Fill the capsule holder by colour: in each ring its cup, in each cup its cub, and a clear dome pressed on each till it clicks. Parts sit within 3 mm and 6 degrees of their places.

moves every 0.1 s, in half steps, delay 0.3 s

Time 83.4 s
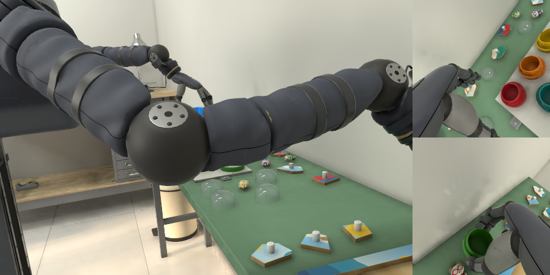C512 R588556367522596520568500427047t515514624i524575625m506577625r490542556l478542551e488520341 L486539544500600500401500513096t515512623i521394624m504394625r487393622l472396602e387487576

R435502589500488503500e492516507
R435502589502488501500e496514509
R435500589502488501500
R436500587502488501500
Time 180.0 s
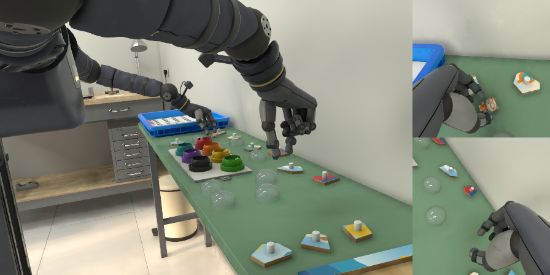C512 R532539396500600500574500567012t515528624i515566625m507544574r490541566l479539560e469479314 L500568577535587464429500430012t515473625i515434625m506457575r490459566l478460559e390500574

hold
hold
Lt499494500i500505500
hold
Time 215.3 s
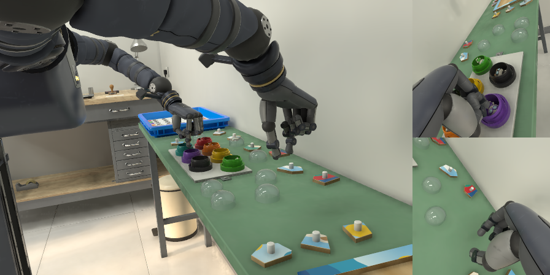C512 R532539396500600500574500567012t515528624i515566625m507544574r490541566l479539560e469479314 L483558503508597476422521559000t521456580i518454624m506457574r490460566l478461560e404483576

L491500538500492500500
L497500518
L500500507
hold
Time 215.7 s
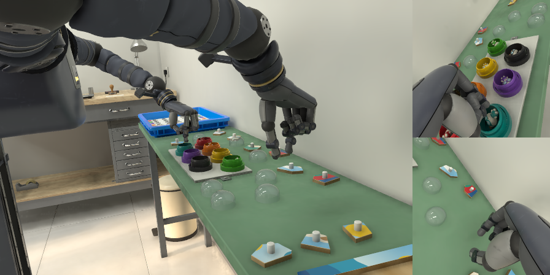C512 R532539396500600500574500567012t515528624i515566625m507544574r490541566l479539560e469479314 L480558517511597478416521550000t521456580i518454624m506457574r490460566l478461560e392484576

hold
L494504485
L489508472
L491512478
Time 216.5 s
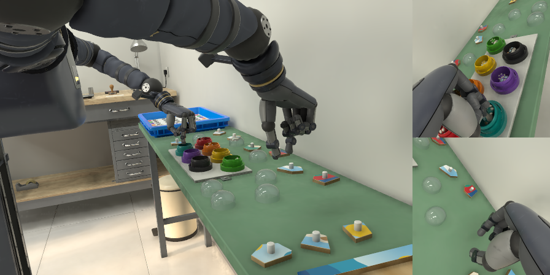C512 R532539396500600500574500567012t515528624i515566625m507544574r490541566l479539560e469479314 L478560515511597478415521549000t521456580i518454624m506457574r490460566l478461560e393484576

L501512506i499495502
L500514507500500503500
L498516506i499497501
L498520506i499496501
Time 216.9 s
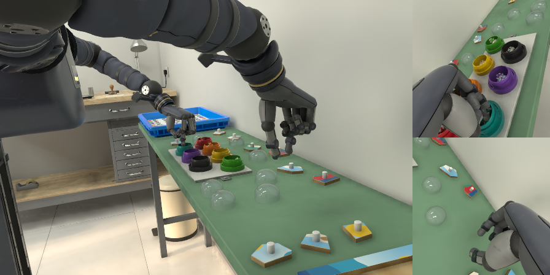C512 R532539396500600500574500567012t515528624i515566625m507544574r490541566l479539560e469479314 L478561515512597477416522549000t521456580i518455623m506457574r490460566l478461560e393484576

L500522507
L500522507
hold
L498522509
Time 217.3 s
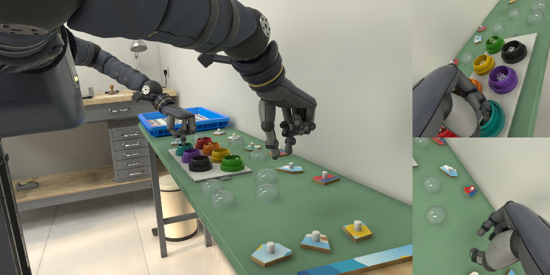C512 R532539396500600500574500567012t515528624i515566625m507544574r490541566l479539560e469479314 L478561515512597477416522549000t521456580i518455624m506457574r490460566l478461560e393484576

hold
L498516509
L498506509i499495502
L500496507i499495502
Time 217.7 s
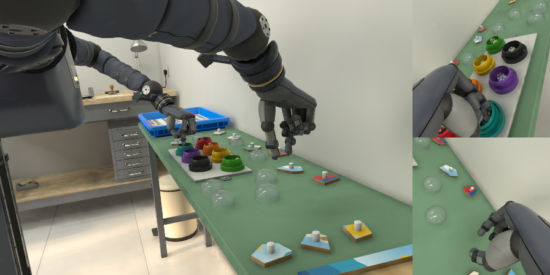C512 R532539395500600500574500567012t515528624i515566625m507544574r490541566l479539560e469479314 L479561515512597477416522549000t521456580i518455624m506457574r490460566l478461560e393485576

L499486504
L500482500i500501500
hold
hold
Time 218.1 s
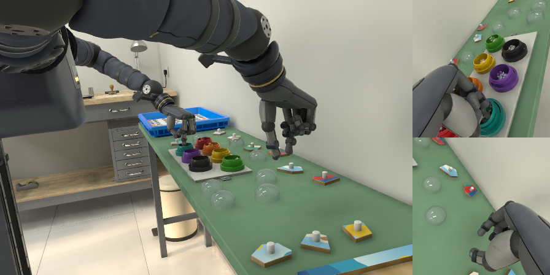C512 R532539396500600500574500567012t515528624i515566625m507544574r490541566l479539560e469479314 L478561516510597477415520549000t521456580i517450625m506457574r490460566l478461560e392484576

hold
hold
hold
L498506499
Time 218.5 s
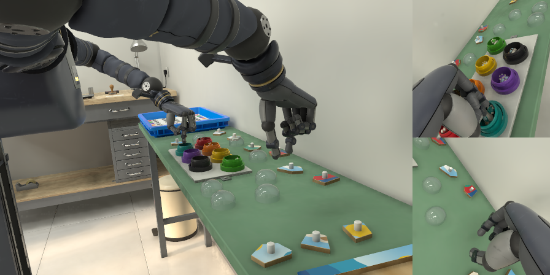C512 R532539396500600500574500567012t515528624i515566625m507544574r490541566l479539560e469479314 L478559516510597478415520549000t521456580i517453624m506457574r490460566l478461560e392484576

L498512499
L498514499
L500512500
L500510500
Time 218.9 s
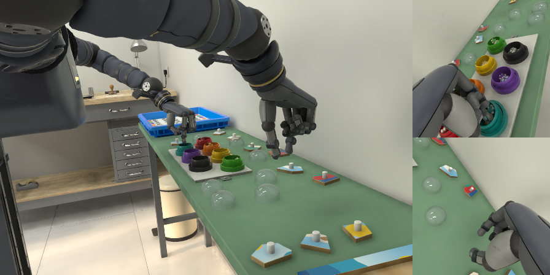C512 R532539396500600500574500567012t515528624i515566625m507544574r490541566l479539560e469479314 L478560516510597478415520549000t521456580i517453624m506457574r490460566l478461560e392484576

L500508500
L500506500
L500506500
hold
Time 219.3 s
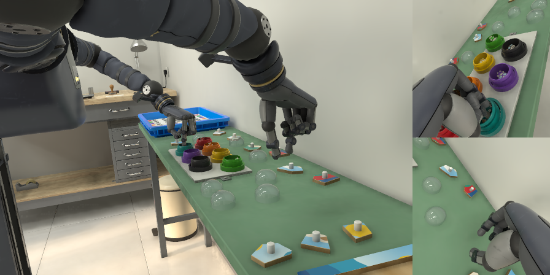C512 R532539396500600500574500567012t515528624i515566625m507544574r490541566l479539560e469479314 L478562516510597478415520549000t521456580i517453624m506457574r490460566l478461560e393485576

L499504502
hold
L500504503
hold
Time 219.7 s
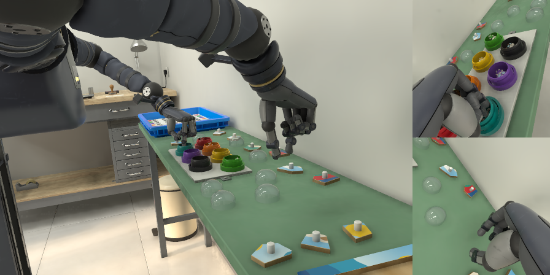C512 R532539396500600500574500567012t515528624i515566625m507544574r490541566l479539560e469479314 L478563516510597478415520549000t521456580i517453624m506457574r490460566l478461560e394485576

hold
hold
hold
L500492500
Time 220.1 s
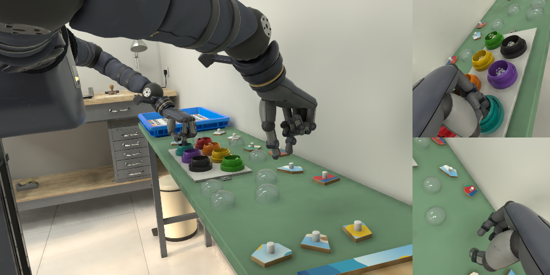C512 R532539396500600500574500567012t515528624i515566625m507544574r490541566l479539560e469479314 L478564516510597478415520549000t521456580i517453624m506457574r490460566l478461560e394485576

L500484500
L500476500
L500474500
L500484500
hold
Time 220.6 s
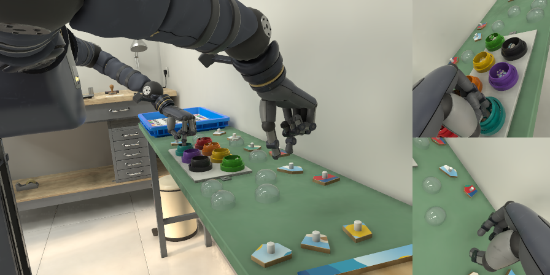C512 R532539396500600500574500567012t515528624i515566625m507544574r490541566l479539560e469479314 L478561516510597478415520549000t521456580i517453624m506457574r490460566l478461560e392485576

L500500500
hold
L500502500
L507510500
L512518501501500498500
L510520500
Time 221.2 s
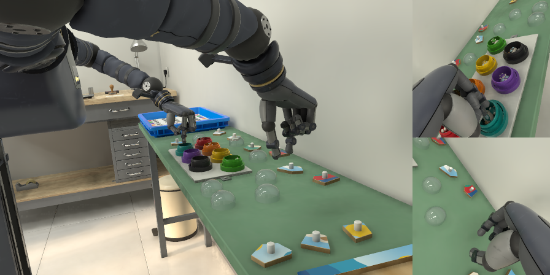C512 R532539396500600500574500567012t515528624i515566625m507544574r490541566l479539560e469479314 L478559516510597478415520549000t521456580i517453624m506457574r490460566l478461560e391484576

L504518501
L500512500
L499508502
hold
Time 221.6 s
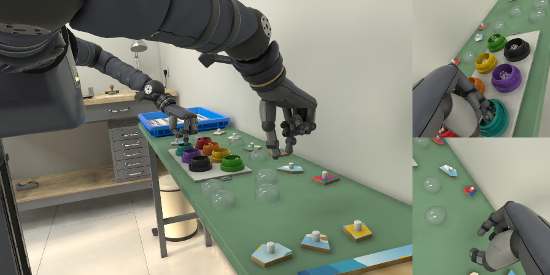C512 R532539396500600500574500567012t515528624i515566625m507544574r490541566l479539560e469479314 L480562516511597478415521549000t521456580i517453624m506457574r490460566l478461560e395485576

L500502503
L499500504
L496500505
L496500505
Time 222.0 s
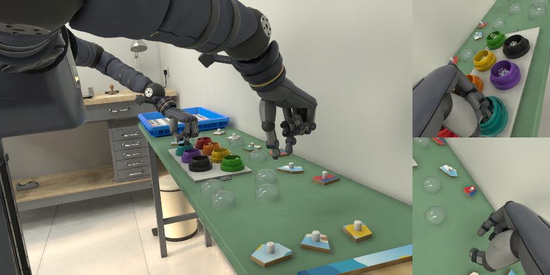C512 R532539396500600500574500567012t515528624i515566625m507544574r490541566l479539560e469479314 L480564516511597478415521549000t521456580i517453624m506457574r490460566l478461560e395485576

L499500504
hold
L500498500
L500494497
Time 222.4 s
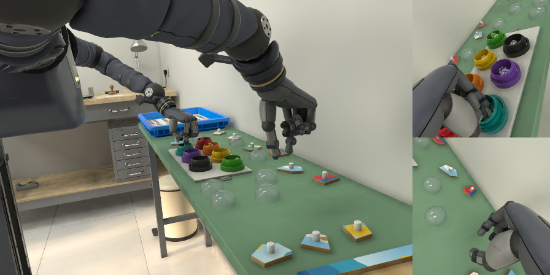C512 R532539396500600500574500567012t515528624i515566625m507544574r490541566l479539560e469479314 L480564517511597478415521549000t521456580i517453624m506457574r490460566l478461560e394485576

L501488498
L500478500
L500472500
L498480499
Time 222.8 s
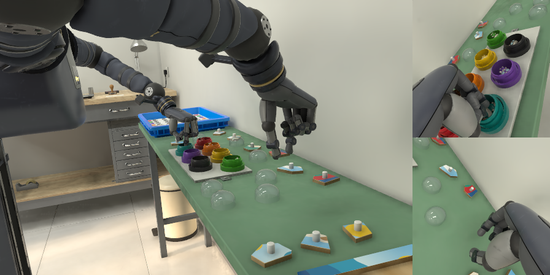C512 R532539396500600500574500567012t515528624i515566625m507544574r490541566l479539560e469479314 L480563517511597478415521549000t521456580i517453624m506457574r490460566l478461560e394485576

hold
hold
hold
L508498499499498502500
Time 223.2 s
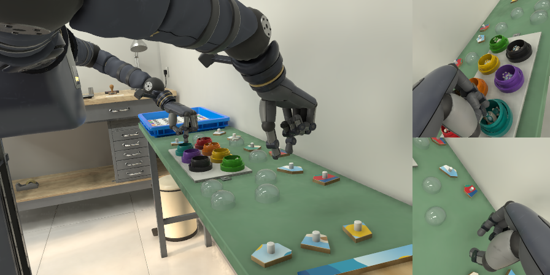C512 R532539396500600500574500567012t515528624i515566625m507544574r490541566l479539560e469479314 L480559517511597478415521549000t521456580i517453624m506457574r490460566l478461560e392484576

L520496497500496500500
L541496496500490500500
L562498494500484500500
L573500493500482500500
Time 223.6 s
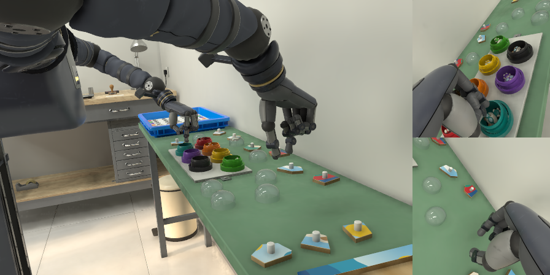C512 R532539396500600500574500567012t515528624i515566625m507544574r490541566l479539560e469479314 L482558517511597478415521548000t521456580i517453624m506457574r490460566l478461560e394484576

L572500494500482500500
L555500494498486499500
L535498497498490499500
L516498499
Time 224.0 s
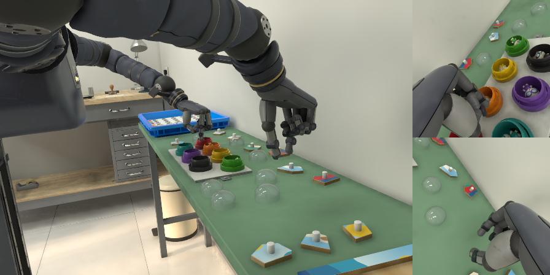C512 R532539396500600500574500567012t515528624i515566625m507544574r490541566l479539560e469479314 L496558515513597479409520537000t521456580i517453624m506457574r490460566l478461560e407486576

hold
hold
hold
hold
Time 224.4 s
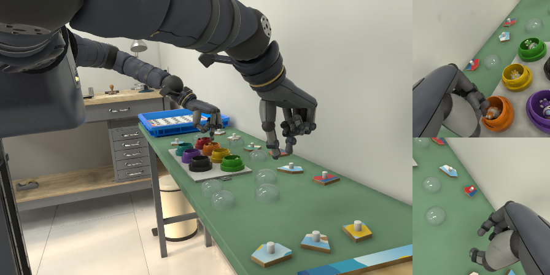C512 R532539396500600500574500567012t515528624i515566625m507544574r490541566l479539560e469479314 L501558515515597479408521533000t521456580i517453624m506457574r490460566l478461560e410488575

L499500502
hold
L499500502
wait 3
L490500510
L483502520
L486510515
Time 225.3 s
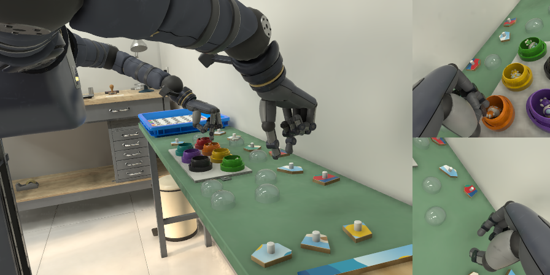C512 R532539396500600500574500567012t515528624i515566625m507544574r490541566l479539560e469479314 L501558515515597479408521533000t521456580i517453624m506457574r490460566l478461560e410488575

L494516505502502501500
L499514502
L500508500500500500500
L501508496
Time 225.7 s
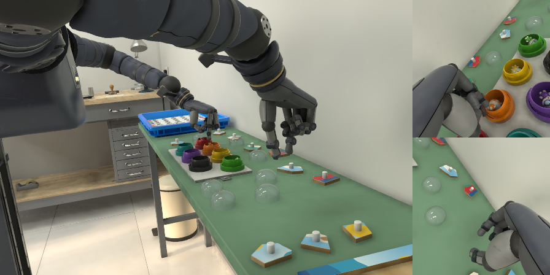C512 R532539396500600500574500567012t515528624i515566625m507544574r490541566l479539560e469479314 L498560518515597479408521533000t521456580i517453624m506457574r490460566l478461560e407487576

L501506496
L501508496
L502508497
L502506497
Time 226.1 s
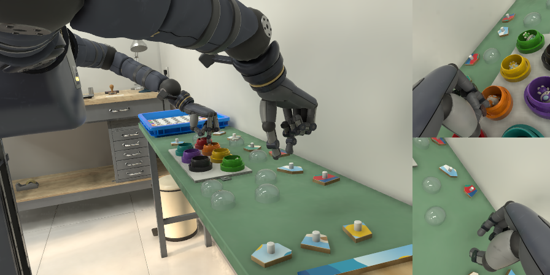C512 R532539396500600500574500567012t515528624i515566625m507544574r490541566l479539560e469479314 L498562517514597480408521534000t521456580i517453624m506457574r490460566l478461560e408488576

L501506498
L501506498
L501504498
L501500498
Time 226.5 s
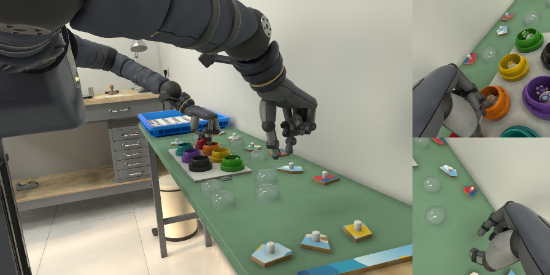C512 R532539396500600500574500567012t515528624i515566625m507544574r490541566l479539560e469479314 L499563517514597480408521534000t521456580i517453624m506457574r490460566l478461560e409489575

hold
L500492500
L500484500e499486502
L500476500e499480502
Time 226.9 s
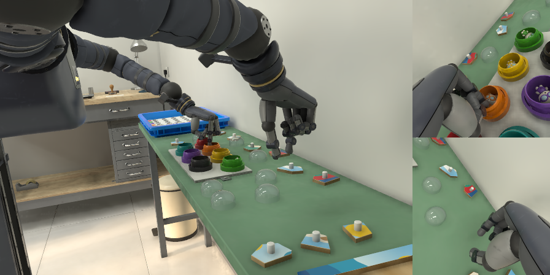C512 R532539396500600500574500567012t515528624i515566625m507544574r490541566l479539560e469479314 L499564517514597480408521534000t521456580i517453624m506457574r490460566l478461560e409490575

L498474499
L498484499
L500494500
hold
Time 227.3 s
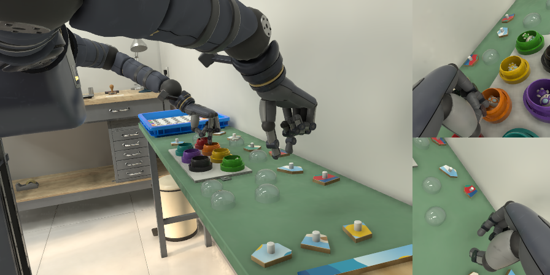C512 R532539396500600500574500567012t515528624i515566625m507544574r490541566l479539560e469479314 L499560517514597480408521534000t521456580i517453624m506457574r490460566l478461560e409487576

hold
L498510499
L497520500
L497522500
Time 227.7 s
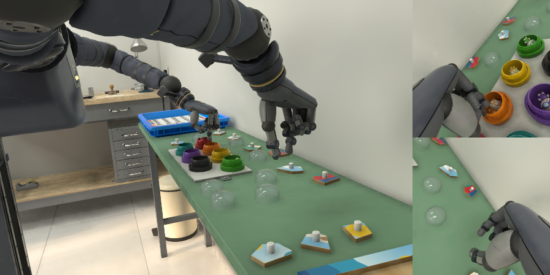C512 R532539396500600500574500567012t515528624i515566625m507544574r490541566l479539560e469479314 L499559516514597480408521534000t521456580i517453624m506457574r490460566l478461560e408486576

L500518500
L500514500
L500508500
L501504498
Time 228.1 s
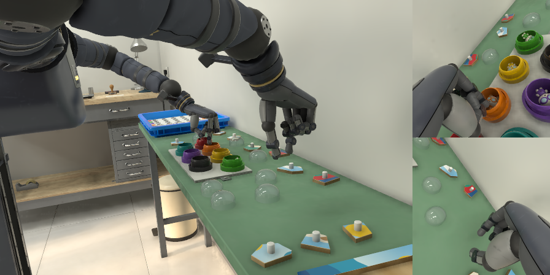C512 R532539396500600500574500567012t515528624i515566625m507544574r490541566l479539560e469479314 L498563516514597480408521534000t521456580i517453624m506457574r490460566l478461560e409489575

L502500497
L504500495
hold
L501500498
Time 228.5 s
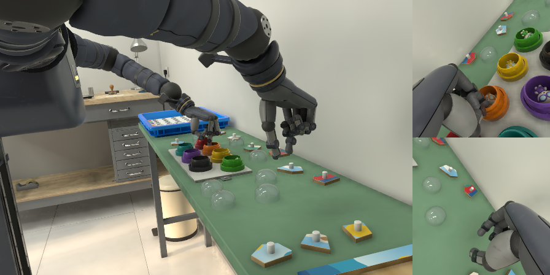C512 R532539396500600500574500567012t515528624i515566625m507544574r490541566l479539560e469479314 L499564516514597480408521534000t521456580i517453624m506457574r490460566l478461560e410489575

L500498500
L498494499
L499488502
L499478502
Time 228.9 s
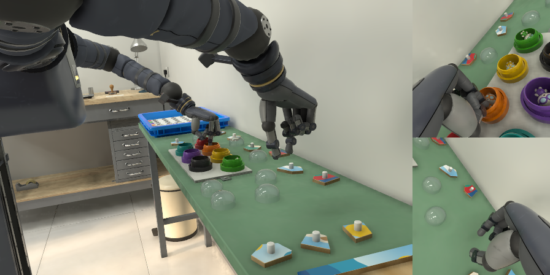C512 R532539396500600500574500567012t515528624i515566625m507544574r490541566l479539560e469479314 L499564516514597480408521534000t521456580i517453624m506457574r490460566l478461560e410490575

L500470500
L498478499
hold
hold
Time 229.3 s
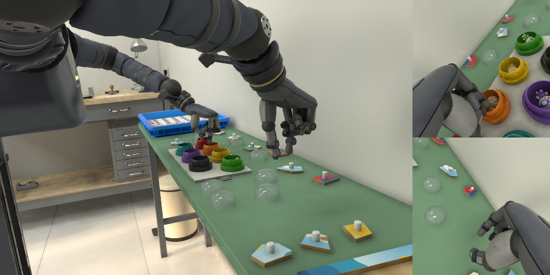C512 R532539396500600500574500567012t515528624i515566625m507544574r490541566l479539560e469479314 L499560516514597480408521534000t521456580i517453624m506457574r490460566l478461560e409487575

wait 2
L500492507500498500500
L496486519500496500500
L490484543500490500500
L486488562500484500500
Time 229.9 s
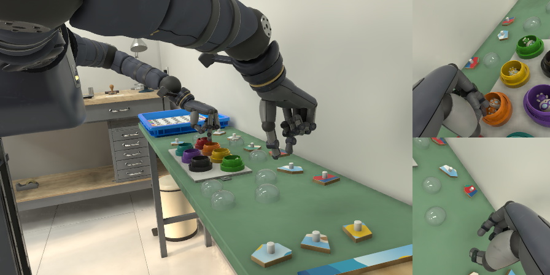C512 R532539396500600500574500567012t515528624i515566625m507544574r490541566l479539560e469479314 L499559516514597480408521534000t521456580i517453624m506457574r490460566l478461560e408487576

L482496574500482500500
L482504574500482500500
L487510558500486500500
L492512537500492500500
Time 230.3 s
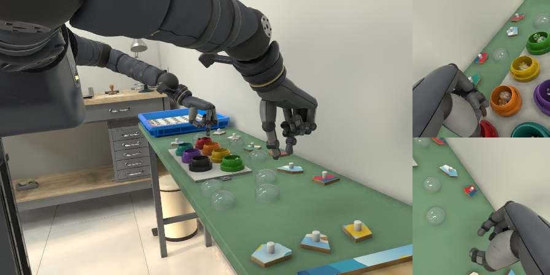C512 R532539396500600500574500567012t515528624i515566625m507544574r490541566l479539560e469479314 L497556526516597481405521525000t521456580i517453624m506457574r490460566l478461560e399485576

L497508518
hold
L500500500
hold
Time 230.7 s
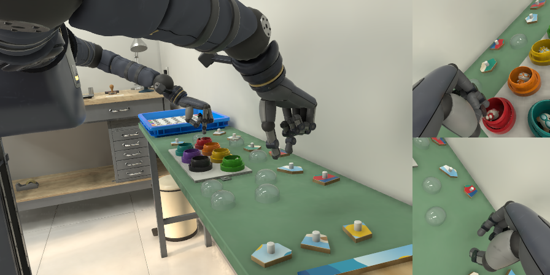C512 R532539396500600500574500567012t515528624i515566625m507544574r490541566l479539560e469479314 L494558537518597482404521517000t521456580i517453624m506457574r490460566l478461560e394485576

hold
hold
hold
L501500498
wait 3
L486500505
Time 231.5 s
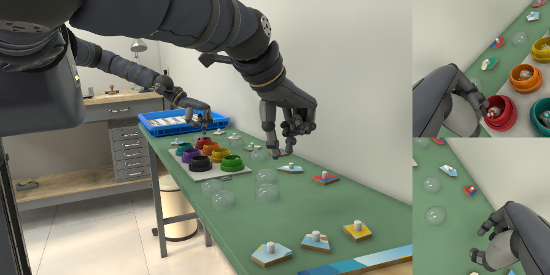C512 R532539396500600500574500567012t515528624i515566625m507544574r490541566l479539560e469479314 L495558537518597482404521517000t521456580i517453624m506457574r490460566l478461560e394485576

L477500508
L481506506
L490514503
L499514502
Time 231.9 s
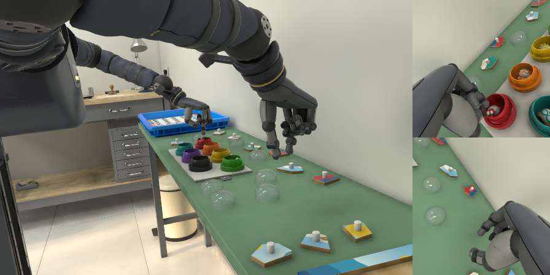C512 R532539396500600500574500567012t515528624i515566625m507544574r490541566l479539560e469479314 L492558538518597482404521517000t521456580i517453624m506457574r490460566l478461560e392485576

L503510500
L501508498
L501506498
L501508498
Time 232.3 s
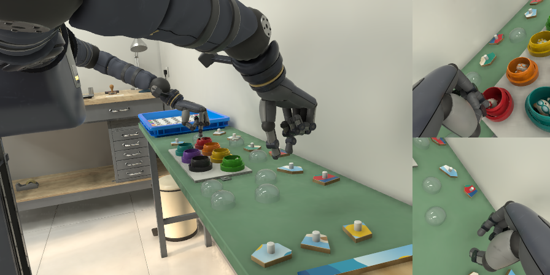C512 R532539396500600500574500567012t515528624i515566625m507544574r490541566l479539560e469479314 L491560538518597482404521517000t521456580i517453624m506457574r490460566l478461560e391485576

L503508500
L503510500i500497501
L502506497i500499501
L502506497
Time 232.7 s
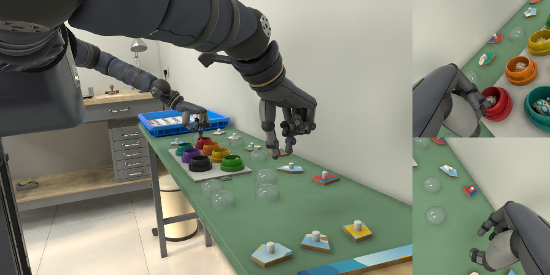C512 R532539396500600500574500567012t515528624i515566625m507544574r490541566l479539560e469479314 L491562538518597482404521517000t521456580i517453624m506457574r490460566l478461560e392486576

L501506498
L501504498
L501502498i500501500
Li499500500
